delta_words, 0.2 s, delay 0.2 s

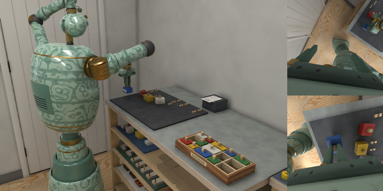R -117 554 1724, 1 100 0, 82 -1 57, 14. L -459 195 1775, 6 100 7, 78 0 -63, 110. Base. Camera 680, 0 34 94, 100 1 0

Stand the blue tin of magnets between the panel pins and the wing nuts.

R up 4 tipaway 0 close 13 L right 0 B500500500
